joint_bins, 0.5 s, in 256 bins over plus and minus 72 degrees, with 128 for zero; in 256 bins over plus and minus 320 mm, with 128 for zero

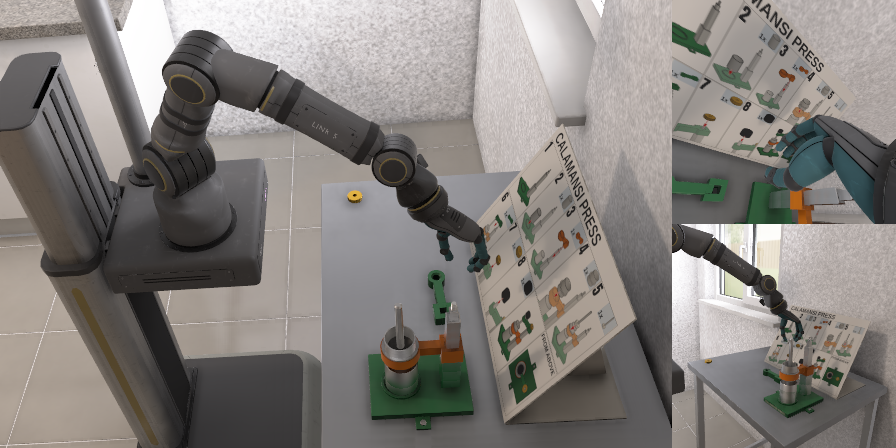R joints 47 21 27 102 -26 24 22, 528 -197 998, -1 0 -100, 90 -43 0, 25, tips 13 21 104, 18 58 105, 3 60 105. Torso joints 558. Base. Camera 383 -985 1896, -4 70 -71, 100 -1 -8

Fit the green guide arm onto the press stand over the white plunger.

142 153 142 140 117 106 96 94 128 127 128 128 129 128 128 128 128 128 128 128 128
